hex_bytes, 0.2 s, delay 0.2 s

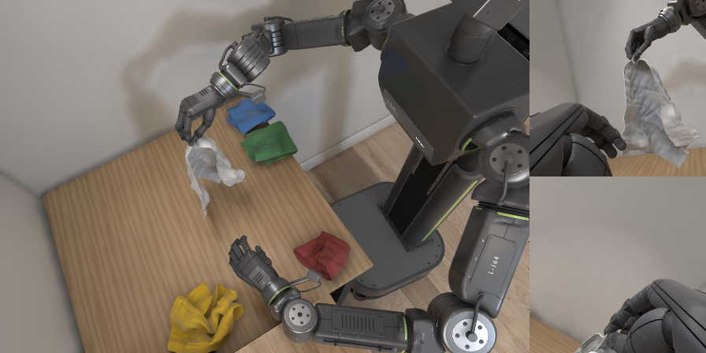R -206 621 441, -33 83 -45, -79 -50 -36, 0, tips 12 40 102, 18 46 105, 2 47 104, -11 42 102, -23 43 92. L -101 792 262, -24 62 75, 71 63 -30, 30, tips 13 -18 105, 17 -60 105, 3 -61 105, -11 -61 102, -23 -63 92. Base. Camera 1802, -8 87 48, 100 9 0

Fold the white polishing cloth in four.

800800800800800800FFF8008008008008008008008008008008008008008008007C573B8537DD876675A0A800800800800800800800800800800800800800800800800800800
